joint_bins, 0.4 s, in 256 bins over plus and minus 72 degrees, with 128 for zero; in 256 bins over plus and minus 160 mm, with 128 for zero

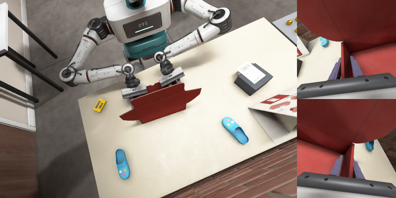R joints 85 43 -95 127 29 -88 76, 544 -168 852, 79 -10 -60, 6 -97 25, 31. L joints 104 17 -112 117 46 -91 102, 531 80 852, 77 18 -61, 4 -97 -23, 32. Torso joints 231. Base. Camera 846 -60 1673, -42 -4 -91, 27 95 -17

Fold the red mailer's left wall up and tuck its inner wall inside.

127 127 128 126 127 127 129 61 128 129 128 127 127 130 126 45 129 128 128 128
